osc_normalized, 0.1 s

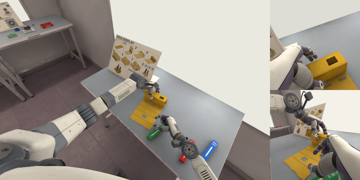R 473 -2 908, 20 80 -57, 92 5 39, 17, tips 15 25 124, 15 69 125, 7 44 74, -10 41 66, -22 39 60. L 662 44 912, -9 -30 -95, -96 30 -1, 65, tips 15 -7 124, 24 -87 125, 6 -87 125, -10 -40 66, -21 -39 60. Camera 125 23 1557, 63 19 -75, 29 -96 0

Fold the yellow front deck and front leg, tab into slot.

[0.000, 0.000, 0.000, 0.000, 0.000, 0.000, 0.66, 0.000, 0.000, 0.000, 0.000, 0.000, 0.000, 0.000, 0.000, 0.000, 0.000, 0.000, 0.000, 0.000, 0.000, 0.000, 0.000, 0.000, 0.000, 0.000, 0.000, 0.000, -0.32, 0.000, -0.018, 0.000, 0.000, 0.021, 0.000, -0.003, 0.018, 0.000, 0.000, 0.000, 0.000, 0.000, 0.000, 0.000]
